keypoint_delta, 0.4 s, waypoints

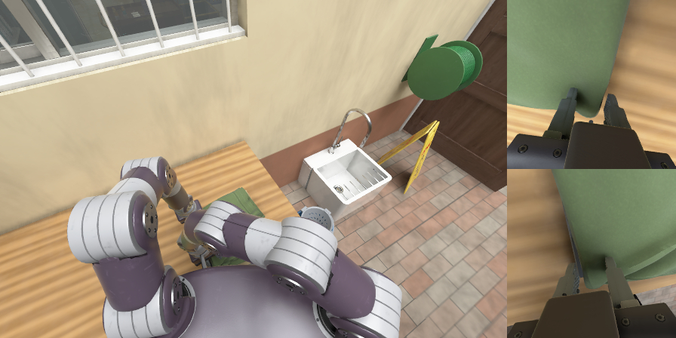R -152 870 232, 16 99 0, 86 -14 49, 39. L -247 869 400, -3 98 20, -88 7 -48, 40. Base. Camera 1731, 0 80 60, 100 0 0

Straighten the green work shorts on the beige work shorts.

R498501500501500499501499500 L498500499502501503502499503 B500500500
